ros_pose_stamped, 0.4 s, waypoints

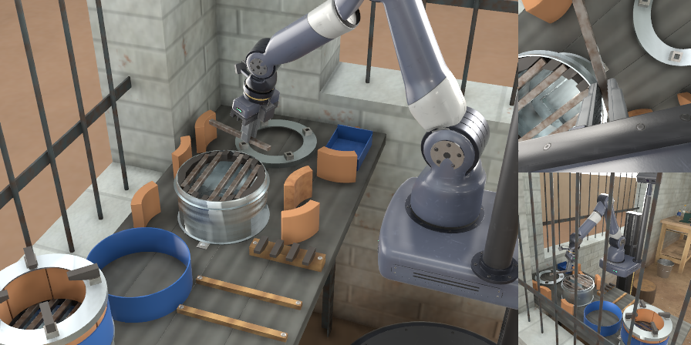R 532 -72 156, 23 -10 -97, -36 -93 0, 12. Base. Camera -24 1280 1073, 30 -76 -57, -93 -35 -2
pose: {position: {x: 0.5315, y: -0.0715, z: 0.1559}, orientation: {x: 0.975, y: -0.183, z: 0.124, w: 0.026}}
gripper: {position: 0.0115}
base: {forward: 0.0000, left: 0.0000, turn_left: 0.000}

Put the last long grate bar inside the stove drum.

pose: {position: {x: 0.5521, y: 0.0099, z: 0.1727}, orientation: {x: 0.866, y: -0.484, z: 0.111, w: 0.061}}
gripper: {position: 0.0004}
